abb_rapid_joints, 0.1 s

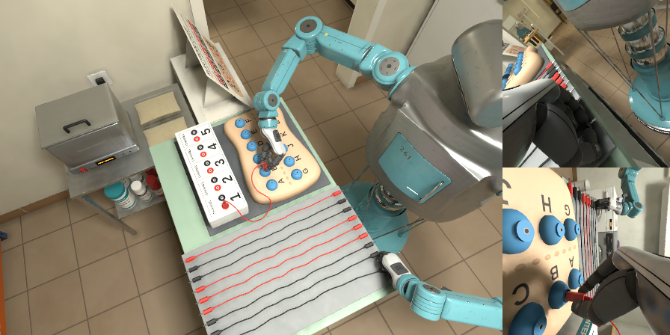R joints 62 81 -69 109 124 -38 -110, 477 -300 952, 62 14 -77, -17 98 4, 3, tips 15 34 124, 16 59 126, 7 45 63. L joints 31 49 -36 115 86 -83 -63, 347 189 854, 0 0 -100, 28 96 0, 3, tips 17 -34 107, 18 -60 108, 7 -44 74. Torso joints 304. Base. Camera 757 87 1896, -22 -39 -89, -83 56 -3
T_ROB_R: MoveAbsJ [61.9,80.7,-69.0,109.3,124.1,-38.3,-109.7], vmax, fine, tool0;
T_ROB_R: g_MoveTo 3.2;
T_ROB_R: Set_thumb [15.0,33.8,123.6];
T_ROB_R: Set_index [15.7,59.1,126.1];
T_ROB_R: Set_middle [6.6,44.8,63.1];
T_ROB_L: MoveAbsJ [30.9,48.7,-36.2,114.9,86.1,-83.1,-62.7], vmax, fine, tool0;
T_ROB_L: g_MoveTo 3.4;
T_ROB_L: Set_thumb [17.3,-33.6,106.8];
T_ROB_L: Set_index [18.2,-60.1,107.9];
T_ROB_L: Set_middle [6.5,-43.7,74.0];
Set_torso [303.6];
Set_base [0.0,0.0,0.0];

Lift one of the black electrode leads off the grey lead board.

T_ROB_R: MoveAbsJ [62.0,80.6,-69.0,109.3,124.0,-38.3,-109.5], vmax, fine, tool0;
T_ROB_R: g_MoveTo 11.2;
T_ROB_R: Set_thumb [15.0,24.8,123.6];
T_ROB_R: Set_index [14.7,69.1,125.1];
T_ROB_R: Set_middle [6.6,42.8,66.1];
T_ROB_L: MoveAbsJ [30.8,48.7,-36.2,114.7,86.0,-83.0,-62.9], vmax, fine, tool0;
T_ROB_L: g_MoveTo 2.6;
T_ROB_L: Set_thumb [17.2,-32.5,105.8];
T_ROB_L: Set_index [18.2,-59.1,106.9];
T_ROB_L: Set_middle [6.5,-43.9,73.8];
